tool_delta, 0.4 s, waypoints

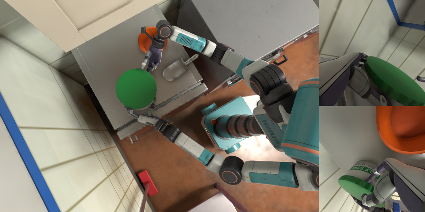R -83 1107 310, -47 1 -88, 0 100 1, 56, tips 14 8 122, 23 49 119, 1 108 124, -14 65 121, -16 28 70. L -94 1130 149, -29 26 92, 96 14 26, 93, tips 24 23 117, 24 -125 107, 5 -122 117, -13 -113 116, -28 -102 98. Camera 1207, 0 99 11, 100 0 0

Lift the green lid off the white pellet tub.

R500503498503503500499t500500500i499500500m509500497r500497500l500500500 L500496496495501499500t509497500i500506504m500516505r500508504
